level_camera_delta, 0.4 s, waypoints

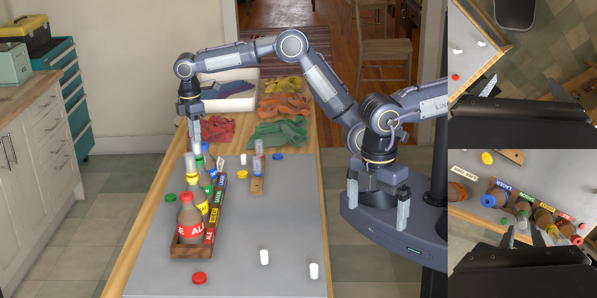R -151 692 1560, 0 100 0, 40 0 -91, 34. L 263 640 972, 0 100 0, 63 0 -78, 110. Base. Camera 1829, -4 43 90, 100 9 0

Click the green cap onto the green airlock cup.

R500492501500500500513 L500500500500500500500 B500500500
